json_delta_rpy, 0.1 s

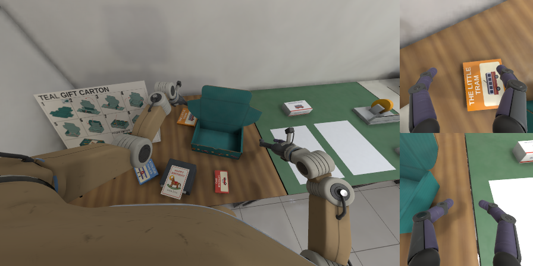R 476 -213 82, 71 21 -67, 27 -96 -3, 49, tips 0 -34 146, 0 32 146. L 620 255 65, 55 -3 -83, -5 -100 0, 119, tips 0 68 146, 0 -67 147. Base. Head 14 55. Camera 89 17 605, 55 14 -82, 24 -97 0

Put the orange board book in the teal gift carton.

{"right": {"position": {"x": 0.3, "y": 0.4, "z": -0.1}}, "left": {"position": {"x": 0.2, "y": -0.1, "z": -0.4}}}
